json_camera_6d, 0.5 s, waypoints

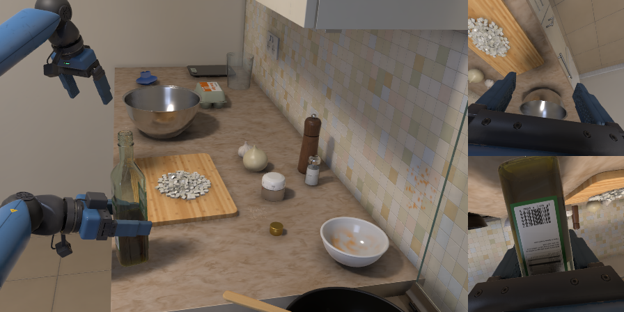R -195 127 948, 84 11 54, -46 -41 79, 66. L -357 -152 1146, 13 71 69, -91 -19 38, 94. Camera 637, 5 -90 -44
{"right": {"position": [-0.195, 0.127, 0.948], "rotation": [-0.305, 0.905, 0.297, -0.457, -0.412, 0.788], "gripper": 0.066}, "left": {"position": [-0.357, -0.152, 1.146], "rotation": [-0.401, 0.677, -0.617, -0.906, -0.194, 0.375], "gripper": 0.094}}

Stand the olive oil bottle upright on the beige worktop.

{"right": {"position": [-0.195, 0.128, 0.948], "rotation": [-0.306, 0.905, 0.294, -0.456, -0.410, 0.790], "gripper": 0.094}, "left": {"position": [-0.357, -0.152, 1.146], "rotation": [-0.401, 0.677, -0.617, -0.906, -0.194, 0.376], "gripper": 0.094}}
